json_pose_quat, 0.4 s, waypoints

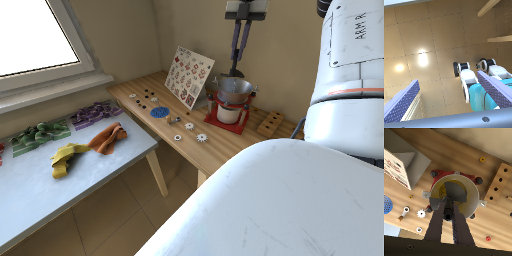R 411 -613 318, 0 0 -100, -97 -24 0, 17. L 257 271 308, 0 0 -100, 0 -100 0, 128. Base. Head -46 43. Camera 128 -59 466, 51 -52 -68, -72 -70 0
{"right": {"position": [0.411, -0.613, 0.318], "rotation": [0.001, -0.786, 0.618, 0.001], "gripper": 0.017}, "left": {"position": [0.257, 0.271, 0.308], "rotation": [0.000, 1.000, 0.000, 0.000], "gripper": 0.128}, "base": [0.000, 0.000, 0.000], "head": [-0.798, 0.750]}

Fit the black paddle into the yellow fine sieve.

{"right": {"position": [0.389, -0.611, 0.301], "gripper": 0.000}, "left": {"position": [0.257, 0.270, 0.308]}, "base": [-0.001, 0.000, 0.000], "head": [-0.797, 0.750]}
